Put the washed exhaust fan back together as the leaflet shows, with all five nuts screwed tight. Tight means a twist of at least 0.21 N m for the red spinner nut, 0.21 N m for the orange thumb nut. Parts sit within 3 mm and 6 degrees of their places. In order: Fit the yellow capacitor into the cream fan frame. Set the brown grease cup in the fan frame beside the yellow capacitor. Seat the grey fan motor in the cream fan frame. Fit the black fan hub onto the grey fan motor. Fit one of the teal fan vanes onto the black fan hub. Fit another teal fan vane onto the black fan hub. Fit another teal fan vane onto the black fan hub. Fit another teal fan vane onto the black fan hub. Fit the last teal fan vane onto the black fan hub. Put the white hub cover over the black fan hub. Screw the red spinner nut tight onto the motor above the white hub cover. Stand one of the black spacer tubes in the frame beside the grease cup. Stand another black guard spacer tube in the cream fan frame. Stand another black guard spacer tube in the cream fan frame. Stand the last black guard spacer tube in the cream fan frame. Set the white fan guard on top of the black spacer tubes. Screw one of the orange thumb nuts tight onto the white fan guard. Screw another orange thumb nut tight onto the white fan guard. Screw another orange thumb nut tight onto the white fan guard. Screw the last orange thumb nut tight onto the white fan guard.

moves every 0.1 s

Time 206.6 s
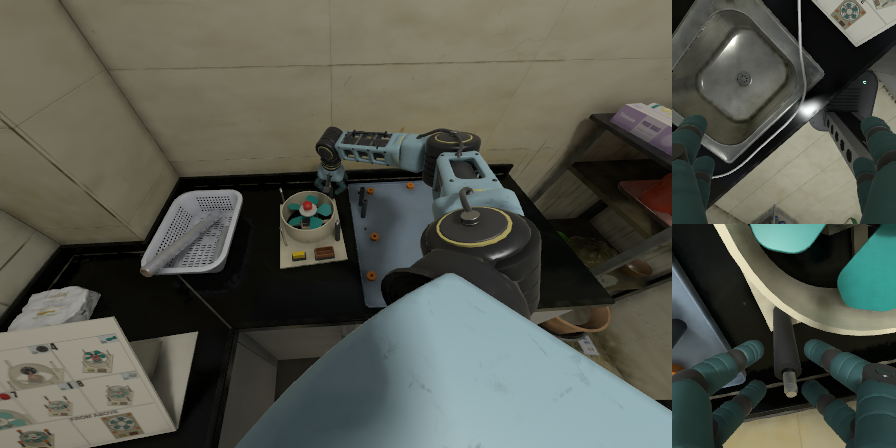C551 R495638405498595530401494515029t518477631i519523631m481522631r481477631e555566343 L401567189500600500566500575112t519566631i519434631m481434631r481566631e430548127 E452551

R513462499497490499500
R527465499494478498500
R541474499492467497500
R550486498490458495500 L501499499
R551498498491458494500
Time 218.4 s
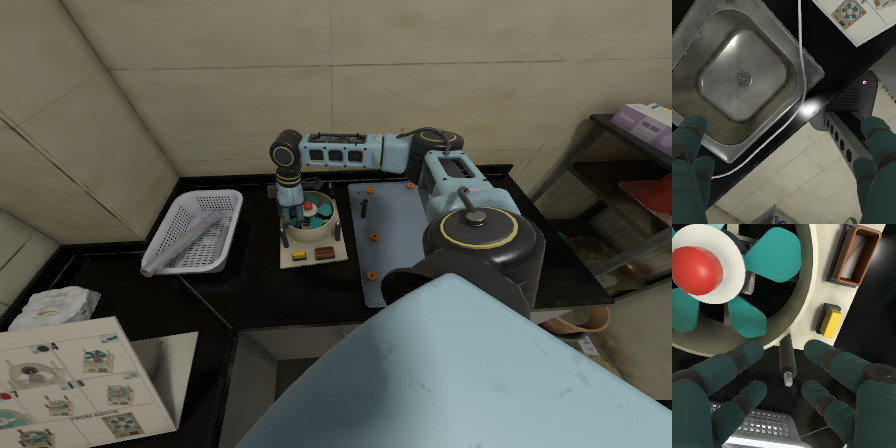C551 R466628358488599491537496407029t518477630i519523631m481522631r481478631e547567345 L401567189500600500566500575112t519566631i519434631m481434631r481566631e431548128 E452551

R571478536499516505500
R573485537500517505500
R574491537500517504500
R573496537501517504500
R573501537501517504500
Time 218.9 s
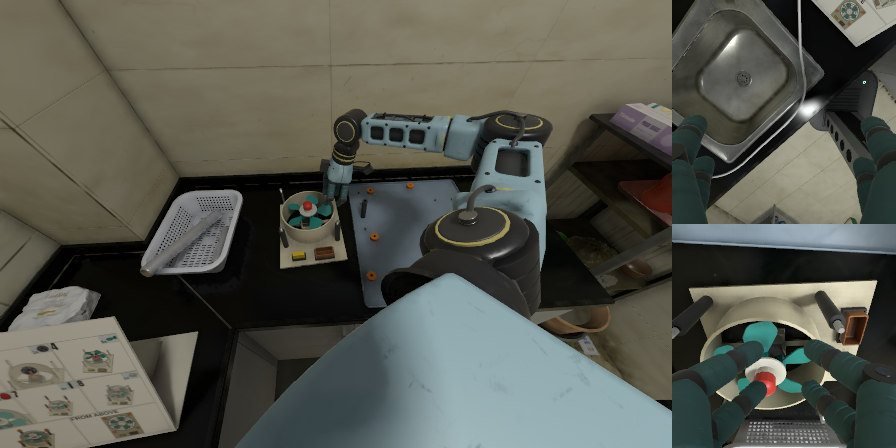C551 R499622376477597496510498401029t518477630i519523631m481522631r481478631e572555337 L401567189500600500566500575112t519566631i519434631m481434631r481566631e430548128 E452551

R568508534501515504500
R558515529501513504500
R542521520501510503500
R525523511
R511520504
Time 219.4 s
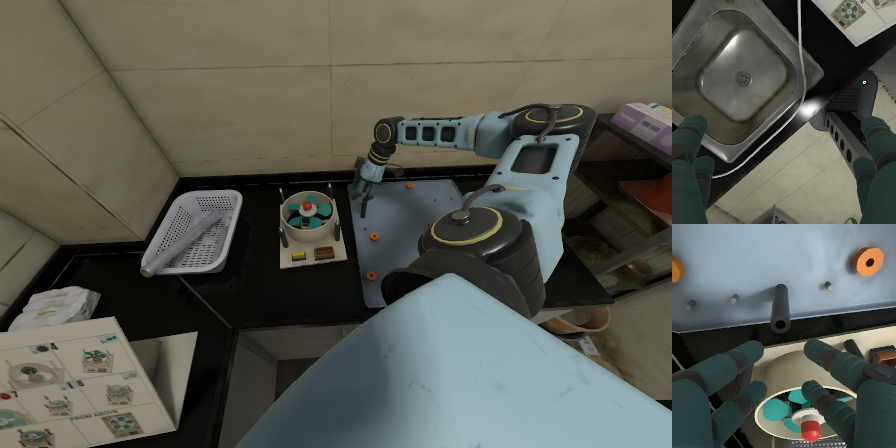C551 R518628386472596500495499400029t518477630i519523631m481522631r481478631e580549331 L401567189500600500566500575112t519566631i519434631m481434631r481566631e430548128 E452551

hold
hold
hold
hold
hold
R501504500
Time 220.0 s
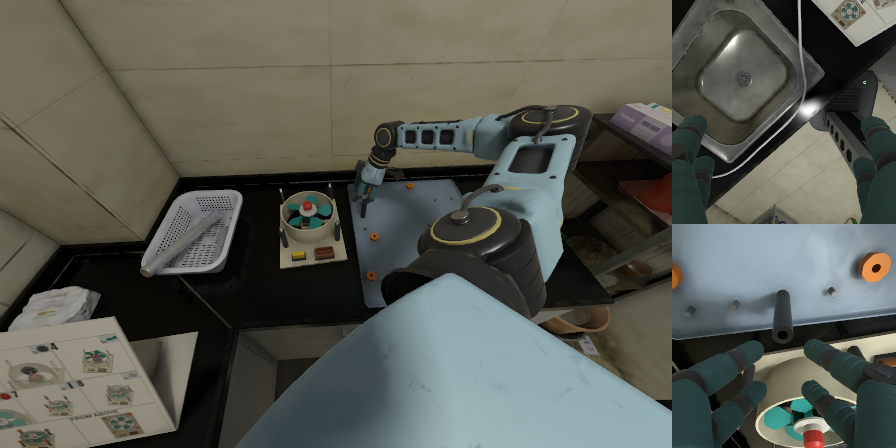C551 R519631386472596501495499400029t518477630i519523631m481522631r481478631e580550331 L401567189500600500566500575112t519566631i519434631m481434631r481566631e430548128 E452551

R502510500
R502515500
R501517499
R501518499
R501518499
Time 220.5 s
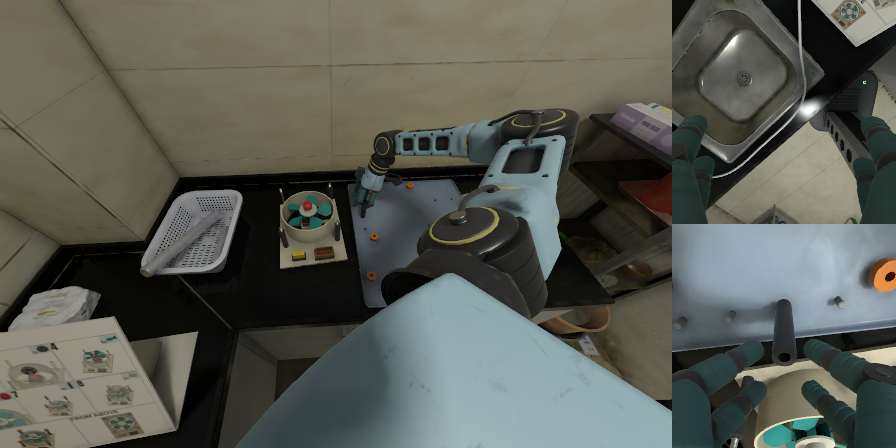C551 R520638386472596501495499400029t518477630i519523631m481522631r481478631e579552332 L401567189500600500566500575112t519566631i519434631m481434631r481566631e430548128 E452551

R501515499
R500511500
hold
R500502499
hold
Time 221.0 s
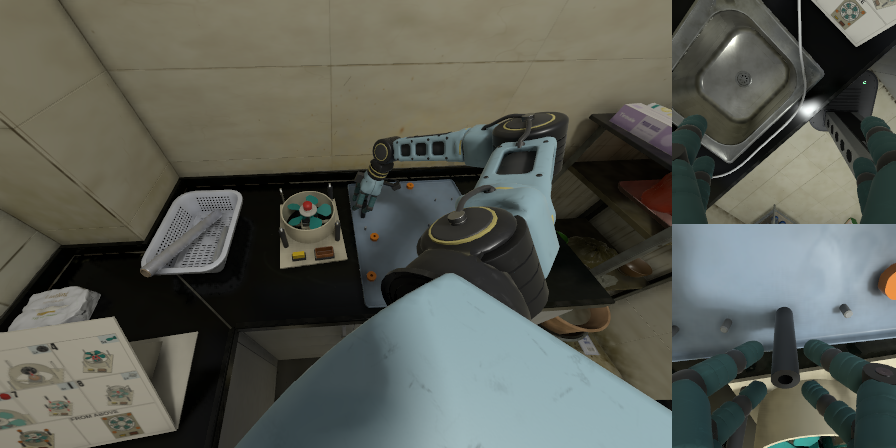C551 R520642386472596501495499400029t518477630i519523631m481522631r481478631e578554333 L401567189500600500566500575112t519566631i519434631m481434631r481566631e430548128 E452551

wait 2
Rt500503500i500496500m500496500r500504500
hold
Rt500503500i500496500
Rt500503500i500496500m500496500r500504500
Rt500503501i500496501m500496501r500504501
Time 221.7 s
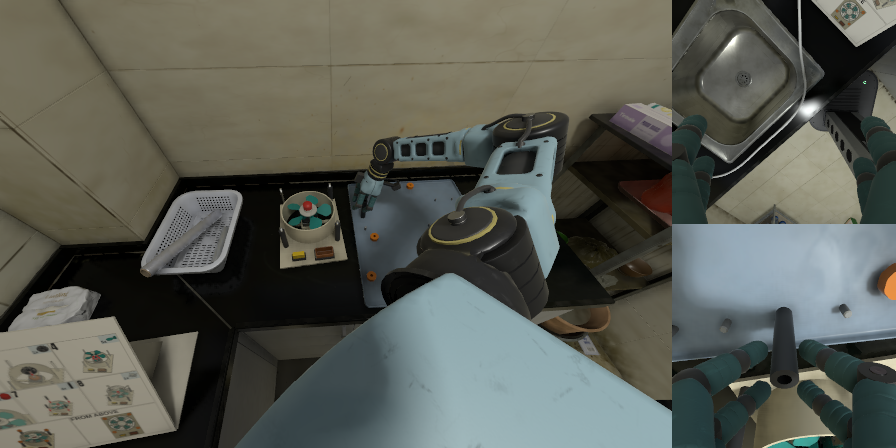C551 R520642386472596501495499400021t518481630i519518631m481518631r481482631e578553333 L401567189500600500566500575112t519566631i519434631m481434631r481566631e430548128 E452551

Rt500503501i500496501
Rt500504500i500495500m500496500r500504500
Rt500505500i500494500m500495500r500505500
Rt501500500i500498499m500494500r500506500
Ri500499499m500495500r500505500
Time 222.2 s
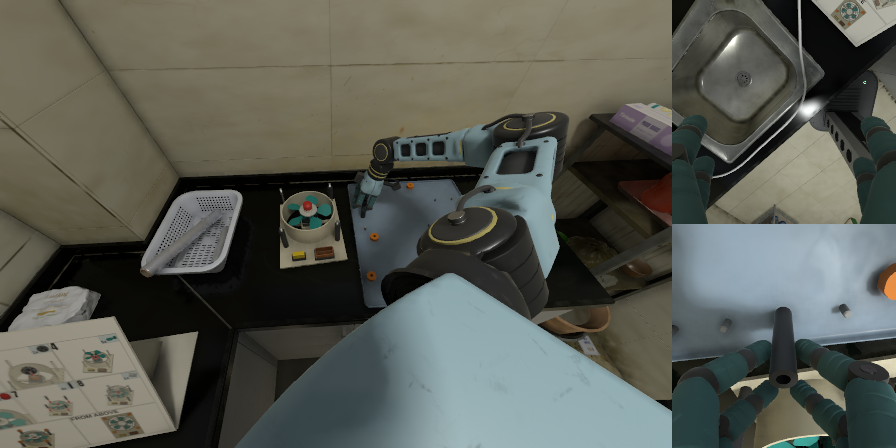C551 R520642386472596501495499400014t518484632i519515632m481512631r481488631e578553333 L401567189500600500566500575112t519566631i519434631m481434631r481566631e430548128 E452551

Rm500495500r500505500
Rm500495500r500505500
Rt500506498i500492497m500493497r500507497
Rt500515494i500478490m500481489r500519489
Rt500523489i500467481m500470479r500530479
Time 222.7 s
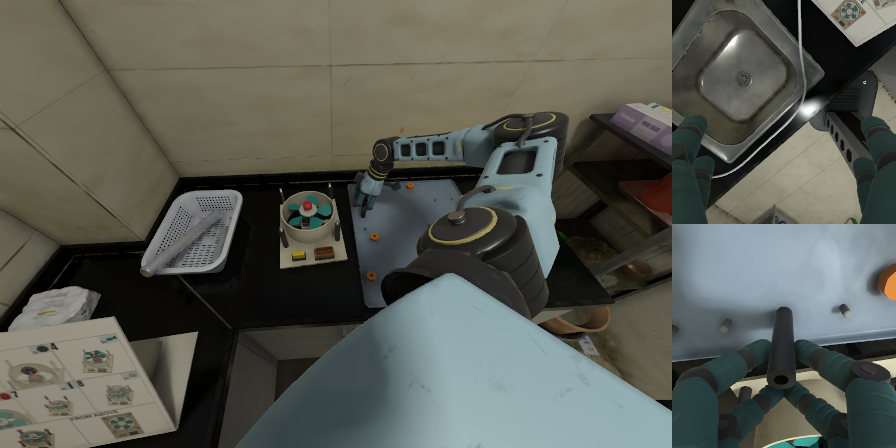C551 R520642386472596501495499400012t519485631i519513631m481506630r481494630e578553333 L401567189500600500566500575112t519566631i519434631m481434631r481566631e430548128 E452551

Rt500524487i500465477m500469476r500531476
R500494499i500465477m500469477r500531477
R500484499
R499474500501501500500t499522489
R496466500501502500500
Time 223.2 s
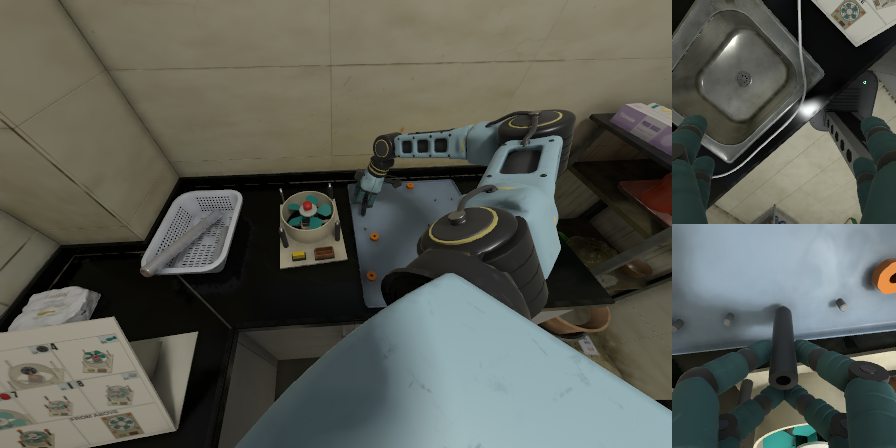C551 R520638386472596501494500400010t519487630i519513631m481505630r481495630e579552332 L401567189500600500566500575112t519566631i519434631m481434631r481566631e430548128 E452551

R485462502500505500500
R468459504500509500500
R451460508499514500500
R438461510500518500500
R430465511500521500500e460519526
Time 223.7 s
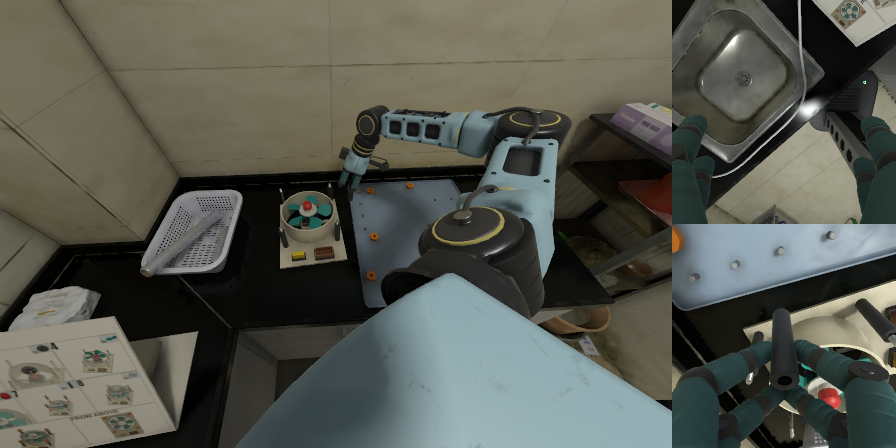C551 R505621389473596506479500402010t518487630i519513631m481505630r481495630e575554335 L401567189500600500566500575112t519566631i519434631m481434631r481566631e430548128 E452551

R426468511500522500500
R424471512501522501500
R423474512501522501500
R423479512501523501500
R425485511501523500500
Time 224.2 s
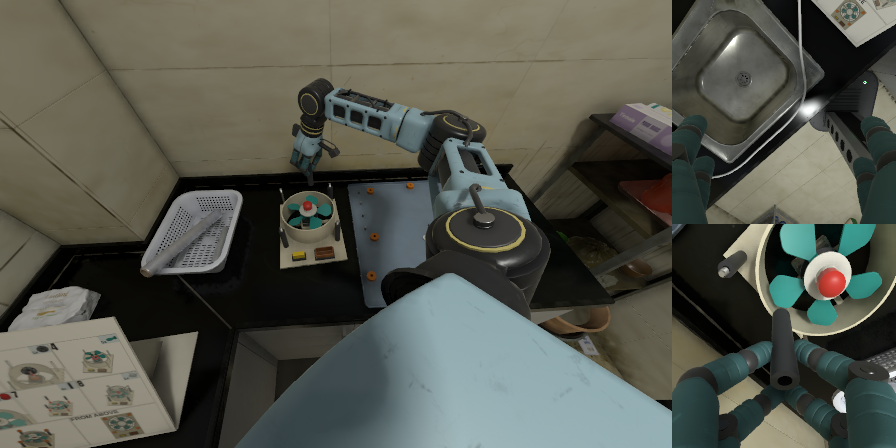C551 R472609395476596514448499415010t518487630i519513631m481505630r481495630e549560346 L401567189500600500566500575112t519566631i519434631m481434631r481566631e430548127 E452551

R432494509501520500500
R444503507501516500500
R462513505501512500500t501522489i499464476
R481519503
R494519501
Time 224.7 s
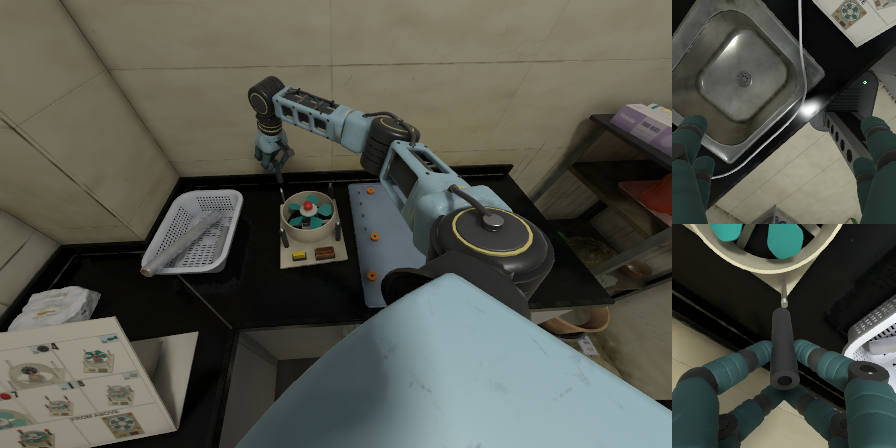C551 R450610398481596518430500429010t519487630i519513631m481505630r481495630e524562346 L401567188500600500566500575112t519566631i519434631m481434631r481566631e431548127 E452551

hold
hold
hold
hold
R501500499499500502500
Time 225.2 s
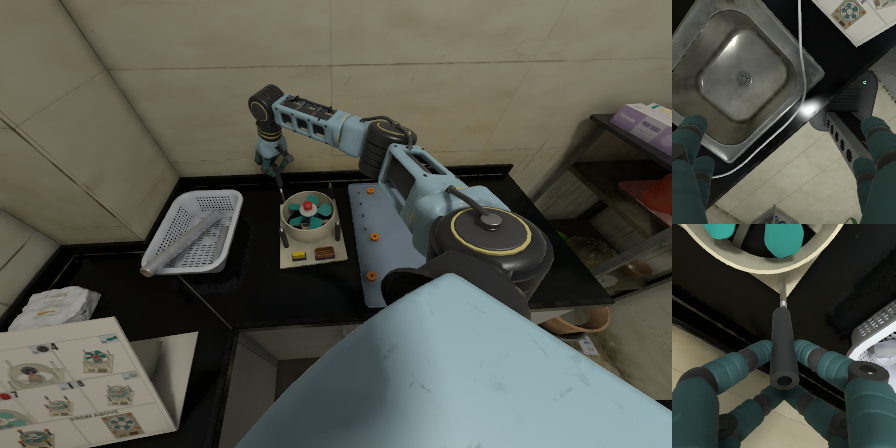C551 R449614398481596519429500429010t519487630i519513631m481505630r481495630e524563345 L401567188500600500566500575112t519566631i519434631m481434631r481566631e431548127 E452551

R501501500499500503500
R501505500
R501508500499500501500
R501507499
R501504499
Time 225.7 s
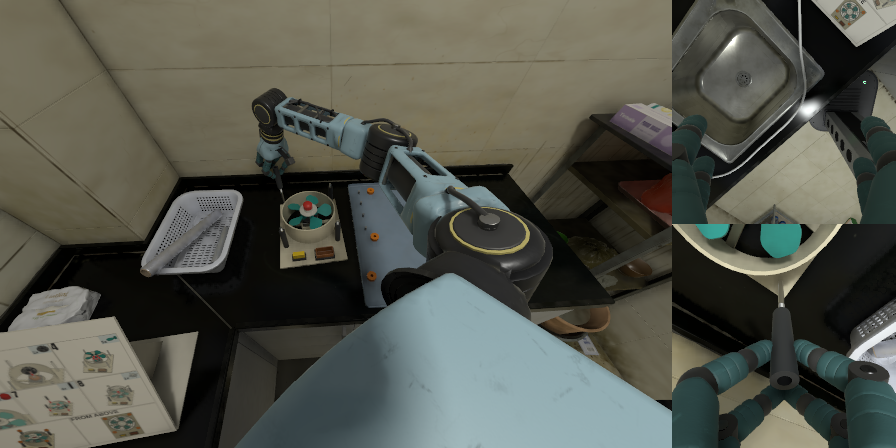C551 R449616398479596518429497429010t519487630i519513631m481505630r481495630e524564345 L401567188500600500566500575112t519566631i519434631m481434631r481566631e431548127 E452551

hold
hold
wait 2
R501501499
hold
R501502499
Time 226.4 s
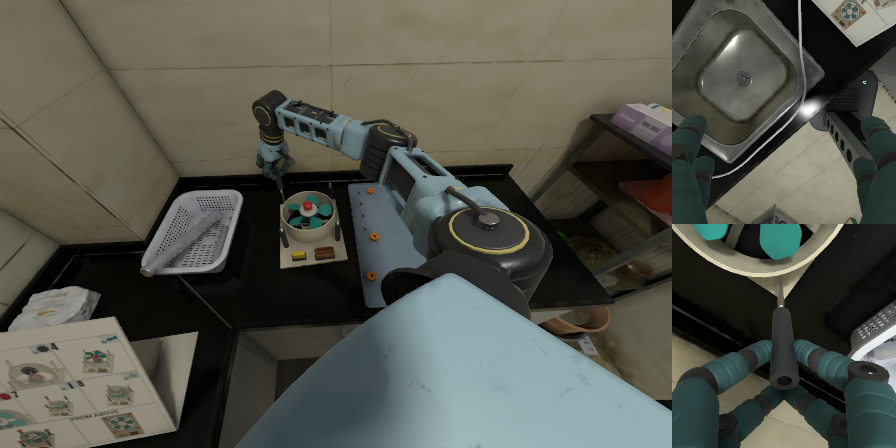C551 R449617398479596518429497429010t519487630i519513631m481505630r481495630e524565345 L401567188500600500566500575112t519566631i519434631m481434631r481566631e431548127 E452551

R501503500
R501505500
R501504499
R501502499
hold
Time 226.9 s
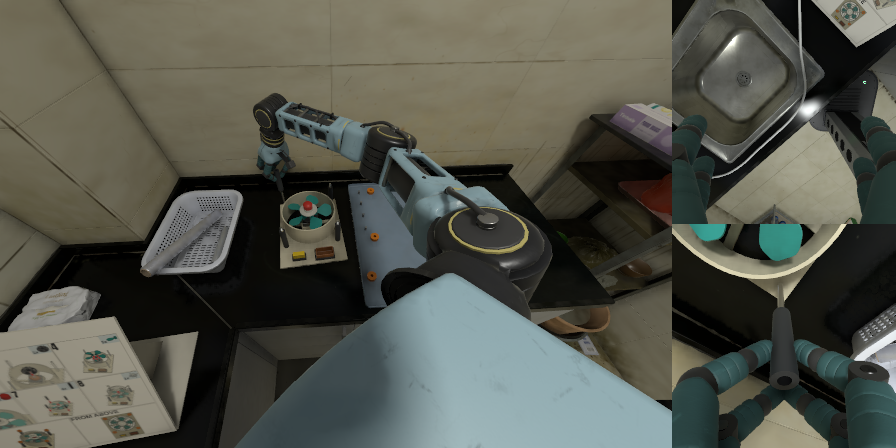C551 R449618398479596518429497429010t519487630i519513631m481505630r481495630e524565345 L401567188500600500566500575112t519566631i519434631m481434631r481566631e431548127 E452551

hold
R501502500
R501504500
R501509499i499464475e498500500
R501513499
R501516499
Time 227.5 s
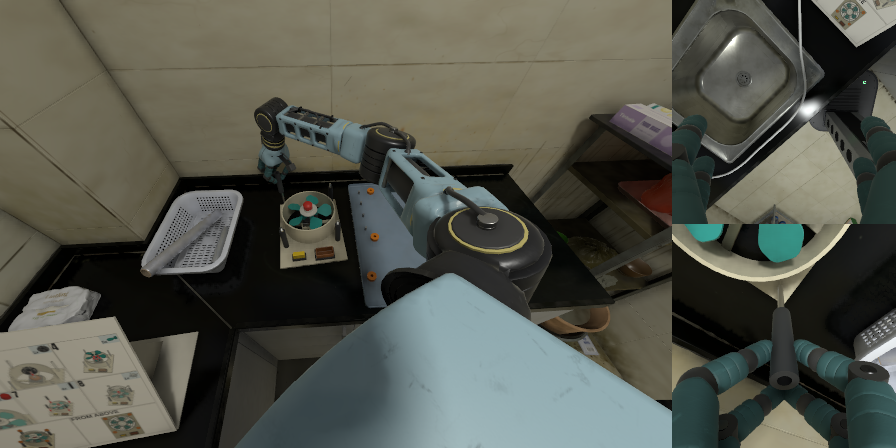C551 R449621398479596518429497429010t519487630i519513631m481505630r481495630e524566345 L401567189500600500566500575112t519566631i519434631m481434631r481566631e431548127 E452551

R501517499
R501520500
R501523500
R501526499
R501526499
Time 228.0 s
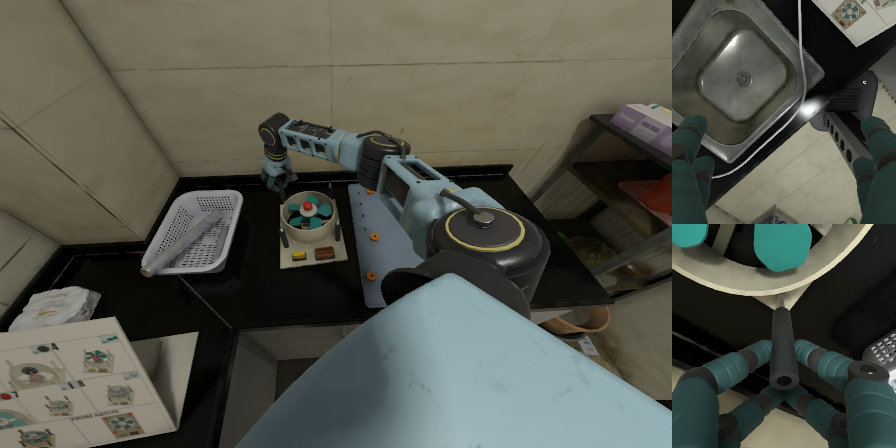C551 R449631398479596517429497429010t519487630i519513631m481505630r481495630e523569344 L401567188500600500566500575112t519566631i519434631m481434631r481566631e431548127 E452551

R501526499
R501525500
R501520500
R501514499
hold
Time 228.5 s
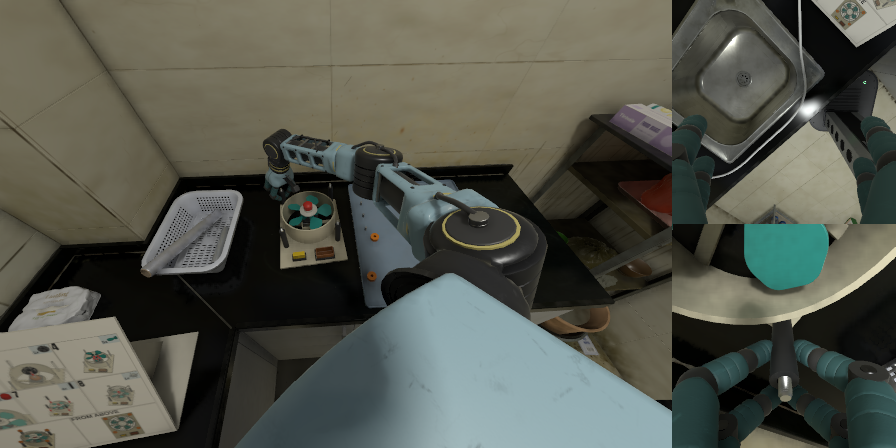C551 R449641398479596517429497429010t519487630i519513631m481505630r481495630e520573342 L401568188500600500566500575112t519566631i519434631m481434631r481566631e431548127 E452551

R501502499
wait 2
Rt500511496i499480490m500483490r500517490
Rt500499500i500500501m500501500r500501500
Rt500498500i500502500m500502500r500498500
Rt500496500i500504500m500504500r500496500
Rt500490500i500510499m500514500r500485500
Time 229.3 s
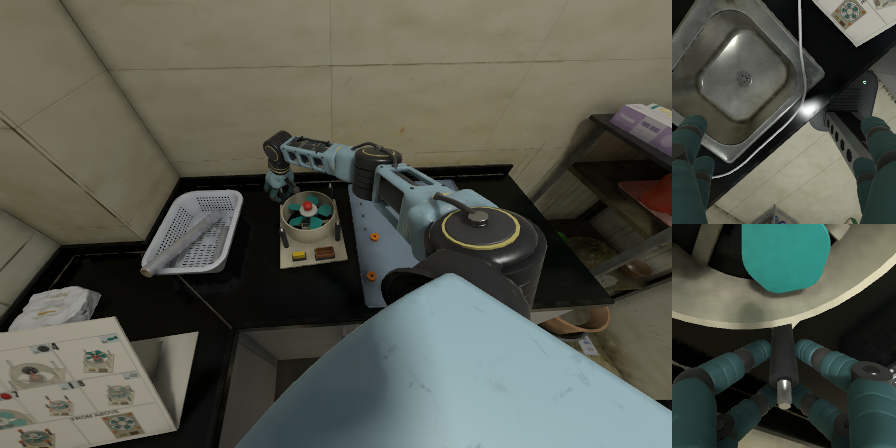C551 R449642398479596518429497429018t519482630i519516631m481509630r481492630e520574342 L401568189500600500566500575112t519566631i519434631m481434631r481566631e431548127 E452551

Rt500486500i500514499m500517500r500482500
Rt500492501i500509500m500515501r500485501
Rt500498500
Rr500496500
Rt500501500m500502500
R501494499
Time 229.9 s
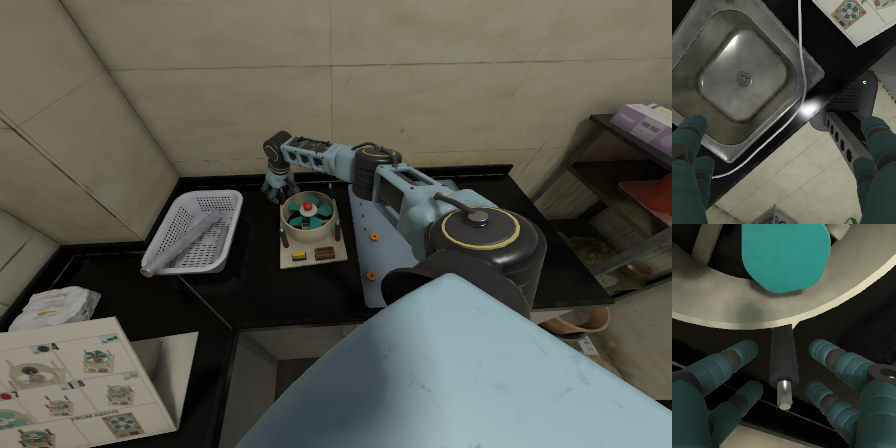C551 R449642398479596518429497429037t519473631i519527631m481526631r481474631e520574342 L401568188500600500566500575112t519566631i519434631m481434631r481566631e431548127 E452551

R501485499r500499500
R504475498
R509469497
R522468492499499499500
R538472487498499499500e546486509
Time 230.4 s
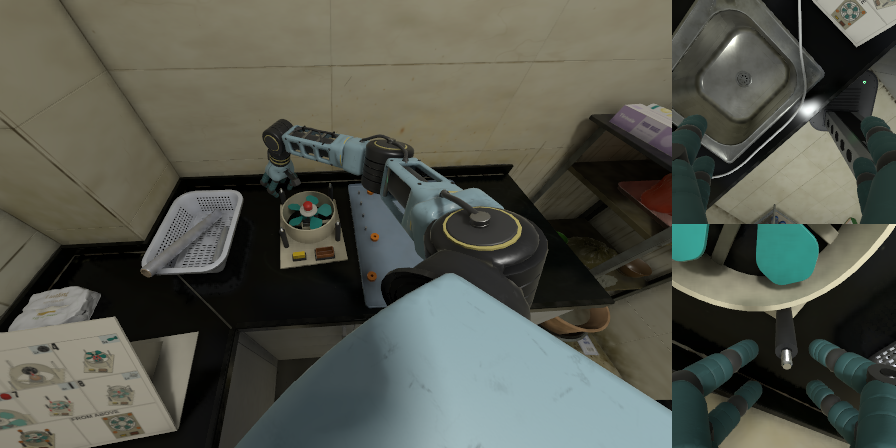C551 R452632397479596518429498429037t519473631i519527631m481526631r481474631e527570344 L401568188500600500566500575112t519566631i519434631m481434631r481566631e431548127 E452551

R553477481497499498500
R565482477497499497500
R571486474496499497500
R573490473496499496500
R573493473496498496500
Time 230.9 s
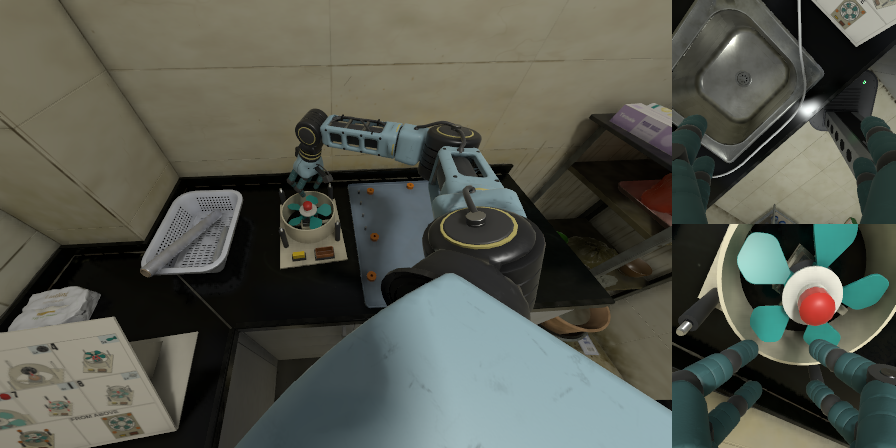C551 R478624388482597515430498429037t519473631i519527631m481526631r481474631e556563343 L401567188500600500566500575112t519566631i519434631m481434631r481566631e430548127 E452551

R573495472496498496500
R573496472496498496500
R574497472496499496500
R574499473496499496500
R574500473496499496500e543465459
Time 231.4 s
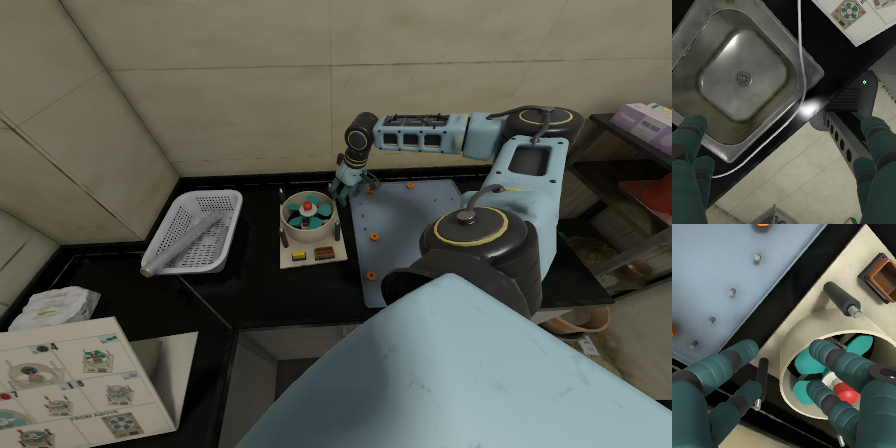C551 R510622376487598511432499427037t519473631i519527631m481526631r481474631e580549331 L401567189500600500566500575112t519566631i519434631m481434631r481566631e430548128 E452551

R574501473496499496500
R573501472496499497500
R573503473496499496500
R573504473497499496500
R574505473497499496500
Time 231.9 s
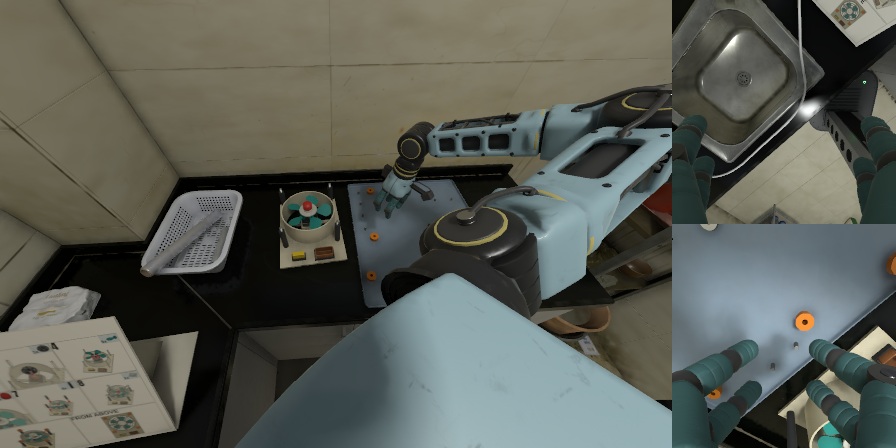C551 R542624365491599507433499426037t519473631i519527631m481526631r481474631e594535312 L401567189500600500566500575112t519566631i519434631m481434631r481566631e430548128 E452551

R573506473497499496500e514480456
R572507473497499496500
R572509473497499496500
R571512473497499496500
R569514475497499496500
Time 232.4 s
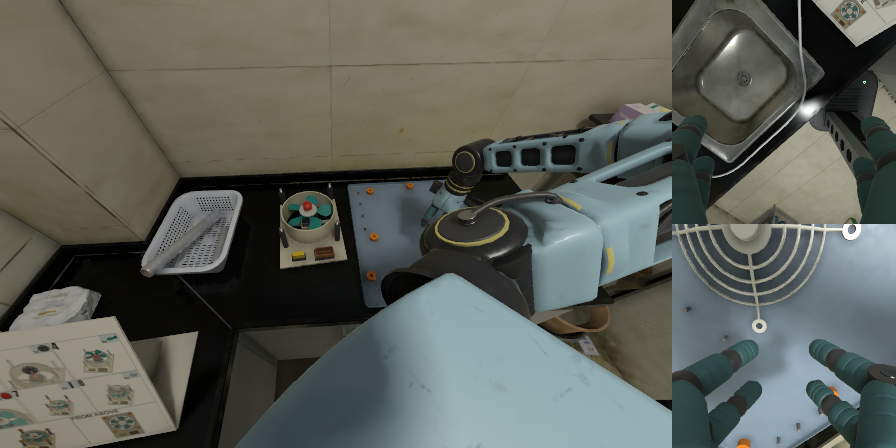C551 R570627355496600503434500425037t519473631i519527631m481526631r481474631e598528294 L401567189500600500566500575112t519566631i519434631m481434631r481566631e430548128 E452551

R562517477
R552520481498499497500
R537521486
R520521493
R508517498
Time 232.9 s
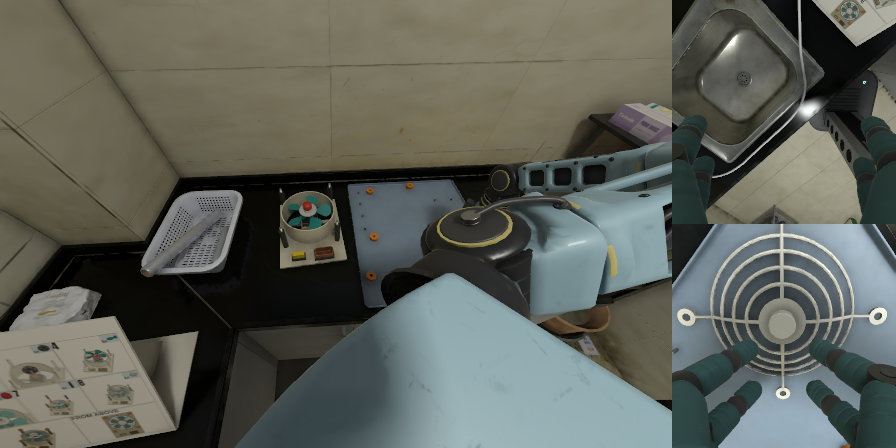C551 R594636346499600500435499424037t519473631i519527631m481526631r481474631e600530289 L401567189500600500566500575112t519566631i519434631m481434631r481566631e430548128 E452551

R502510500
hold
R499501500500500499500
hold
hold
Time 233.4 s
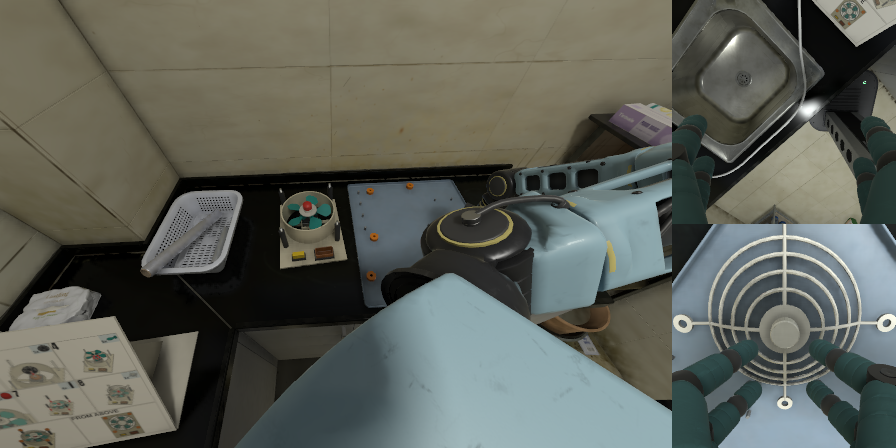C551 R595639346500600500435500424037t519473631i519527631m481526631r481474631e600531291 L401567189500600500566500575112t519566631i519434631m481434631r481566631e430548128 E452551

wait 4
R499500500
hold
hold
hold
R500504499
R500509499
R500517499
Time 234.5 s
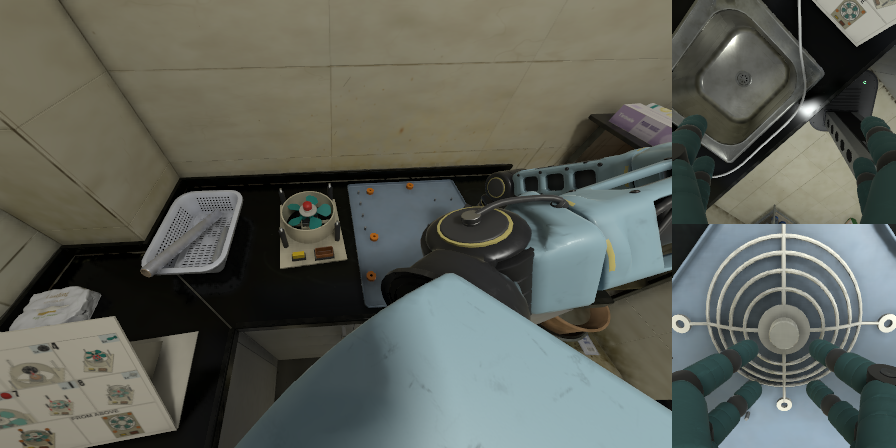C551 R594640346500600500435500424037t519473631i519527631m481526631r481474631e600531292 L401567189500600500566500575112t519566631i519434631m481434631r481566631e430548128 E452551

R501521500
R500519500
R500513500
hold
hold
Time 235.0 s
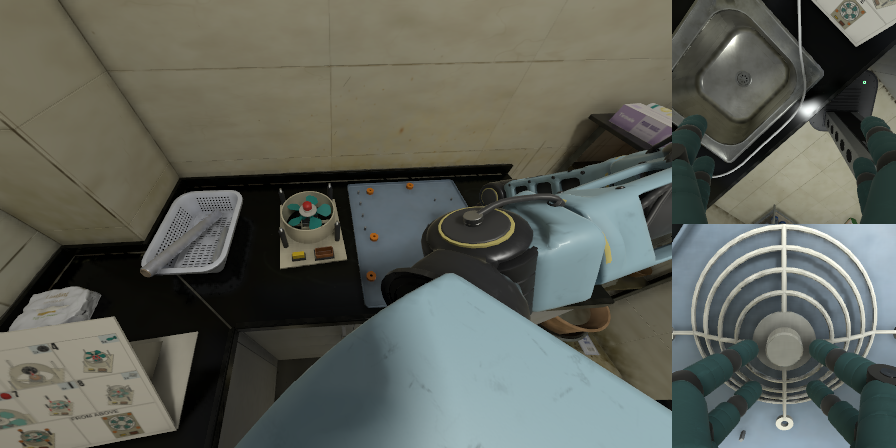C551 R595647346500600500435500424037t519473631i519527631m481526631r481474631e600535295 L401567189500600500566500575112t519566631i519434631m481434631r481566631e430548128 E452551

hold
Rt500505500i500494500m500494500r500505500
Rt500511500i500488500m500488500r500511500
Rt500507500i500494500m500494500r500506500
Rt500507498i500489497m500489497r500511497
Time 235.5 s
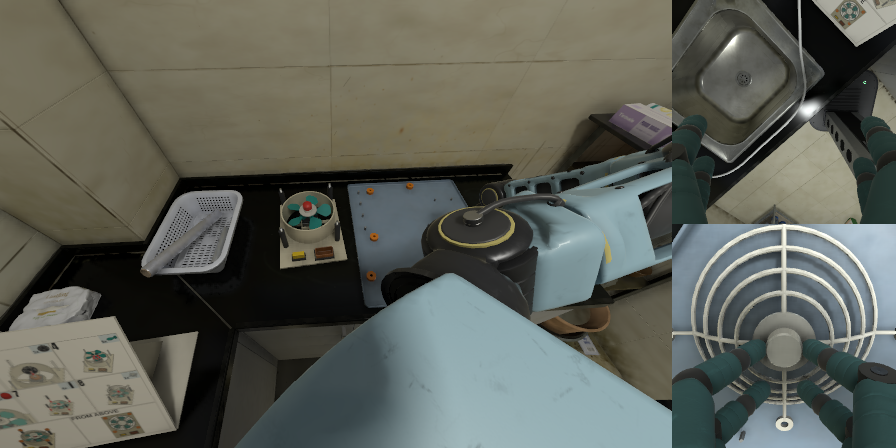C551 R595647346500600500435500424025t519480631i519521632m481518631r481481631e600535295 L401567189500600500566500575112t519566631i519434631m481434631r481566631e430548128 E452551

Rt500514494i500476489m500479490r500521490
Rt500523489i500465480m500468481r500532482
R500499500i500464480
R499491500i500466482m500482490r500518490e501498493
R497482501t500516494i500474489m500490496r500510496
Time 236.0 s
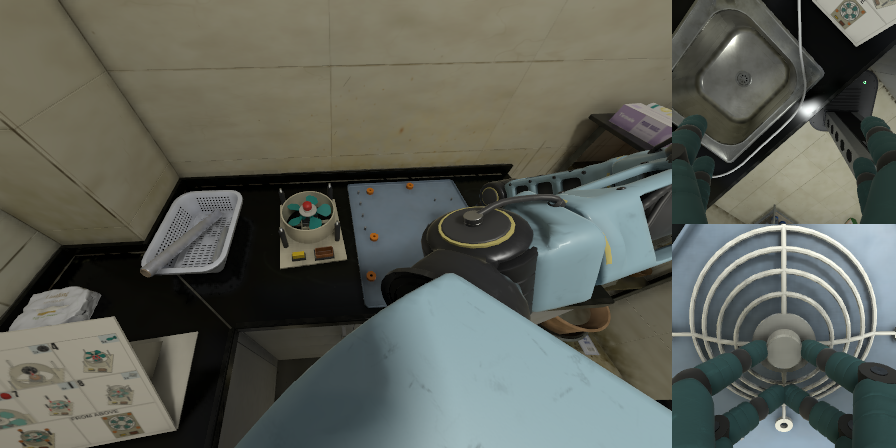C551 R594646346500600500435500424021t519482630i519519631m481505626r481495625e600534295 L401567189500600500566500575112t519566631i519434631m481434631r481566631e430548128 E452551

R488473503t500511497i500481493m500497500r500503500
R476469506m500496499
R459468511t500513495i500477490m500492496r500508496
R446469516t500516494i500473488m500488494r500512494
R437471519499499500500t500519493i500470486m500485492r500515492
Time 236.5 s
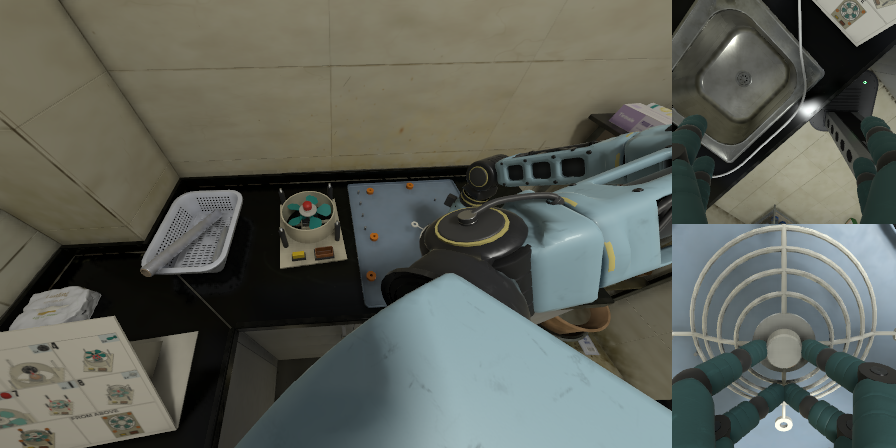C551 R580632350501600500435501424022t519481630i519519631m481505627r481494627e598529294 L401567189500600500566500575112t519566631i519434631m481434631r481566631e430548128 E452551

R432474520500498501500t500521491i500467483m500482489r500517490e495503522
R430476520500498501500t500523489i500464480m500480486r500520487
R429478520500498501500t500524489i500463479m500479486r500521486
R429479520
R428481520500499501500
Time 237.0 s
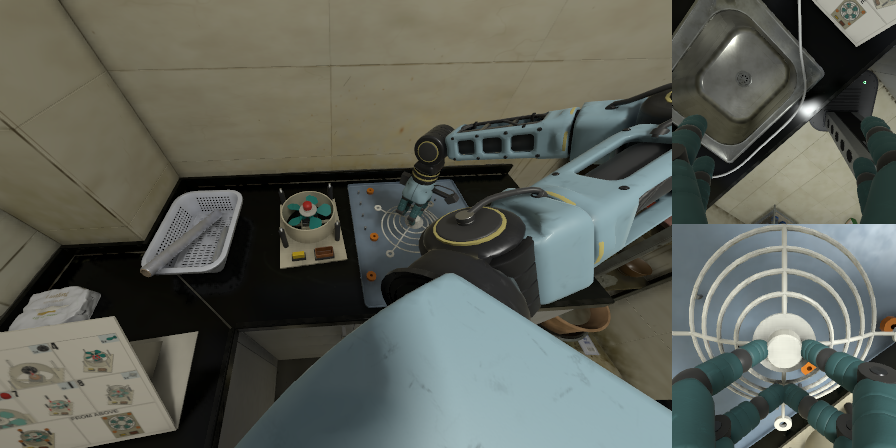C551 R549622359501600500437500422021t519482630i519519631m481505626r481495626e595532307 L401567189500600500566500575112t519566631i519434631m481434631r481566631e430548128 E452551

R428482520500498501500
R428483520
R428484520
R428485520501499501500
R427486520501499501500
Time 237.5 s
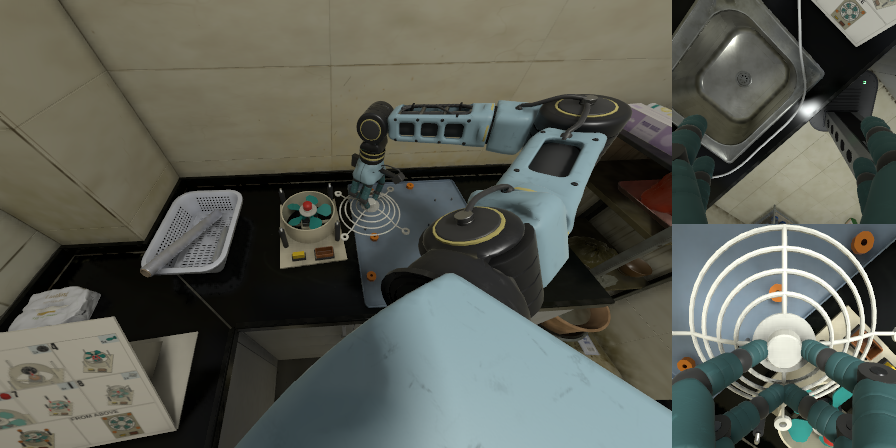C551 R517615368500600500438500421021t519482630i519519631m481505626r481495626e584545327 L401567189500600500566500575112t519566631i519434631m481434631r481566631e430548128 E452551

R427488520501498501500
R427490520
R428492520501498500500e434532532
R430495519
R434499518501498500500
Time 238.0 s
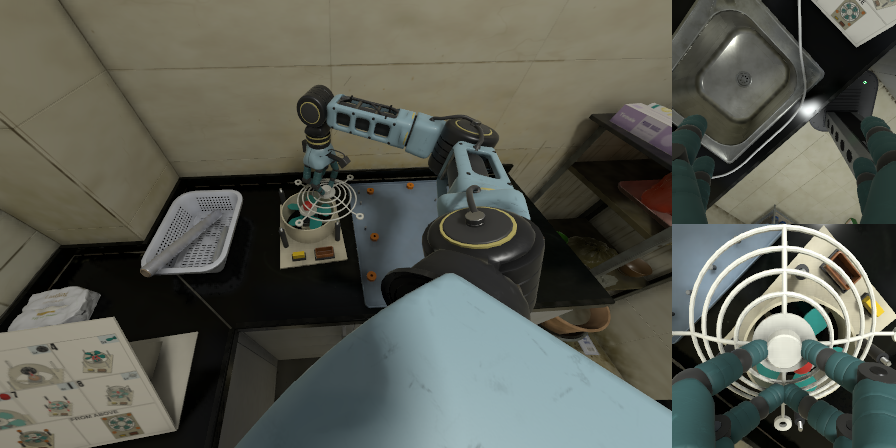C551 R486611377500600499440499420021t519482630i519519631m481505626r481495626e558561343 L401567189500600500566500575112t519566631i519434631m481434631r481566631e430548127 E452551

R446506514
R460512511
R478517507
R491519503
R499515501
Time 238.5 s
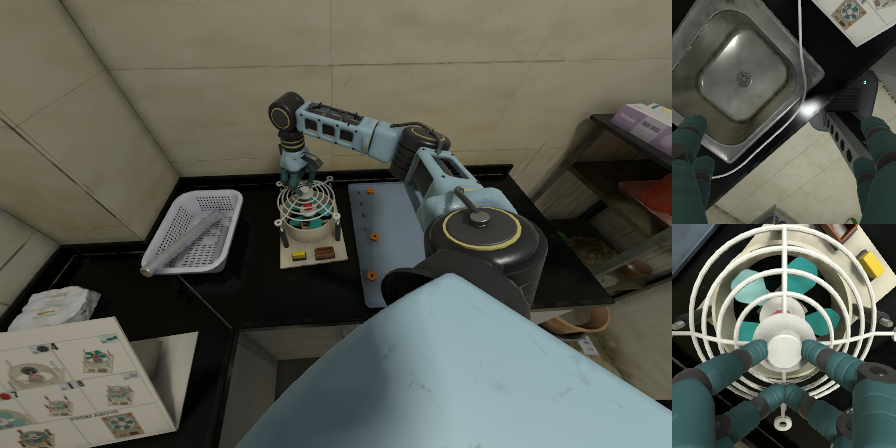C551 R472617380501600499441500419021t519482630i519519631m481505626r481495626e540566346 L401567188500600500566500575112t519566631i519434631m481434631r481566631e431548127 E452551

hold
hold
hold
hold
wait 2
R503499499
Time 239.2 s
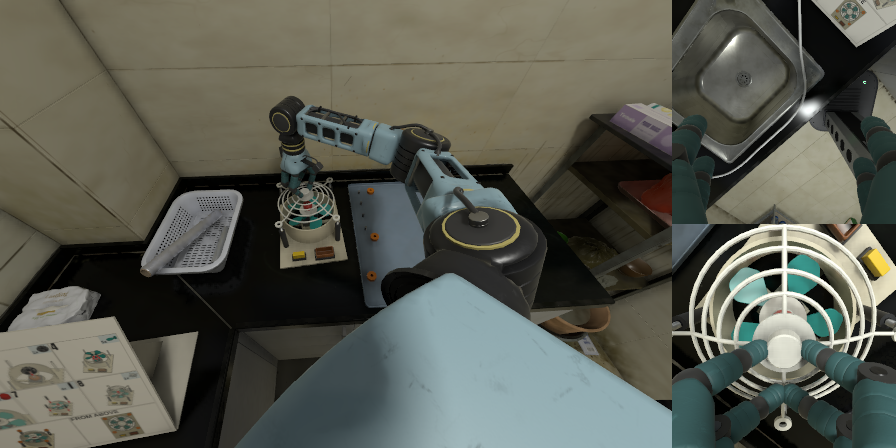C551 R472619381500600500441500419021t519482630i519519631m481505626r481495626e540567346 L401567189500600500566500575112t519566631i519434631m481434631r481566631e430548127 E452551

hold
hold
Rt499523490i501463479
hold
hold
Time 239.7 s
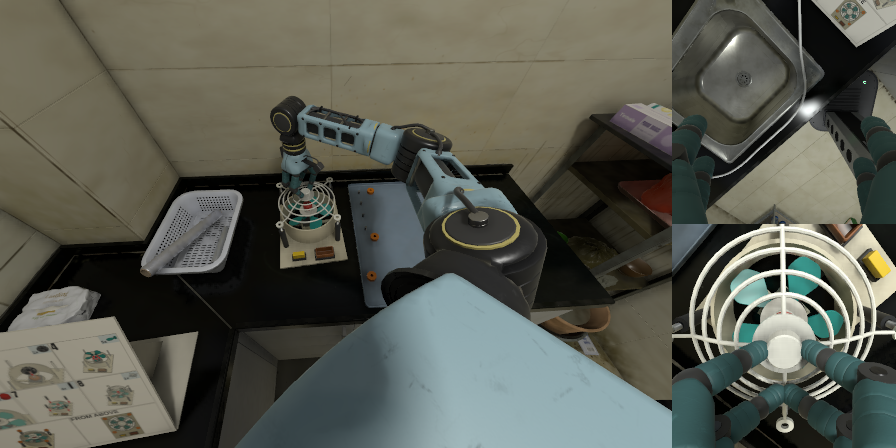C551 R473619380500600500441500419021t518482630i519519631m481505626r481495626e541567346 L401567189500600500566500575112t519566631i519434631m481434631r481566631e430548127 E452551

R501499499500499501500
R502499499500498502500
R502502499
R502505499
hold
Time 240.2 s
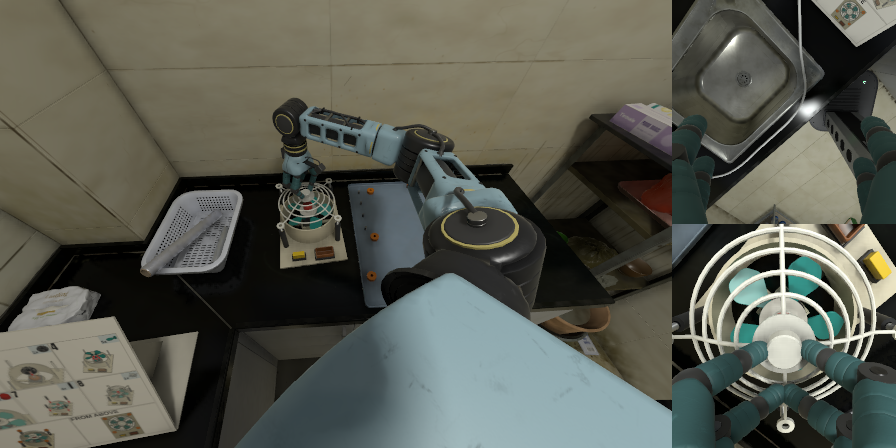C551 R473620380498600500442499418021t518482630i519519631m481505626r481495626e542567345 L401567189500600500566500575112t519566631i519434631m481434631r481566631e430548127 E452551

hold
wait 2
R502500499500501500500
R502501499500502500500
R502502499
R501503499
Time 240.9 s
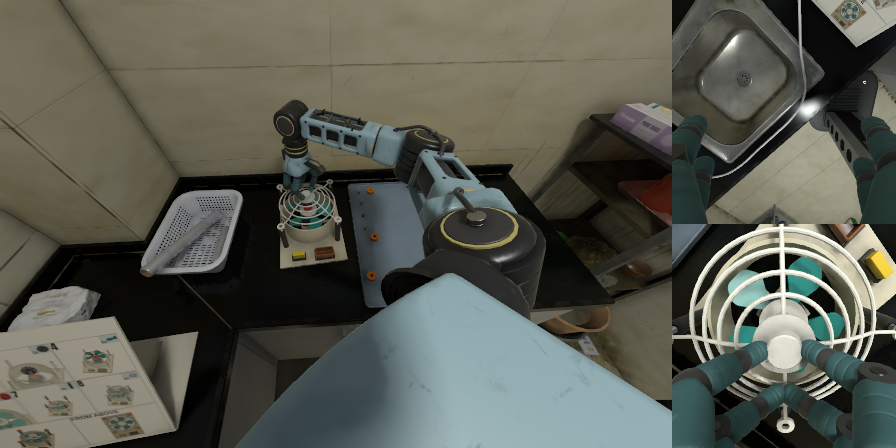C551 R473621380499600500441499419021t518482630i519519631m481505626r481495626e542567345 L401567189500600500566500575112t519566631i519434631m481434631r481566631e430548127 E452551

R501504499500501500500
R501505499
R501504499
hold
hold
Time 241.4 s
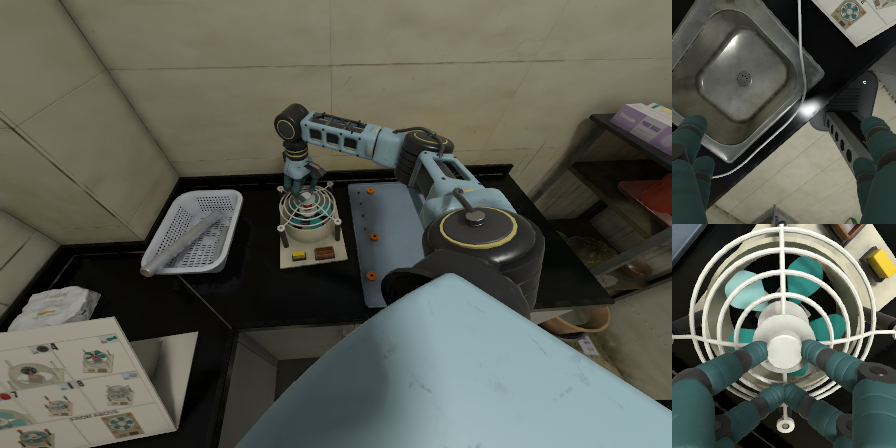C551 R473623380499600500440499420021t518482630i519519631m481505626r481495626e542568345 L401567189500600500566500575112t519566631i519434631m481434631r481566631e430548127 E452551

hold
R501502500
R501505500
R501507500
R500506499
R500504499
